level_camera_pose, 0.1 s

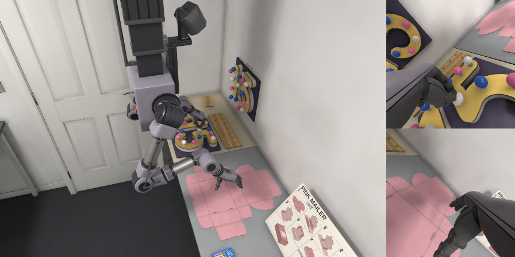R 157 1117 904, 4 99 -11, 94 0 33, 96, tips 15 -12 123, 26 105 124, 5 106 125, -16 106 122, -40 102 103. L 23 1184 1477, 0 100 0, -100 0 1, 0, tips 15 -43 124, 21 -53 126, 5 -49 124, -11 -41 60, -27 -38 55. Base. Camera 2082, -1 63 78, 100 2 0
R539779476504599489594500533096t500500500i500500500m500500500r500500500l500500500 L506796619500600500400500501000t500500500i500500500m500500500r500500500l500500500 B500500500

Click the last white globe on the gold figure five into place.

L506799619500600500400500501000t500496499i500504499m500502500r500499500
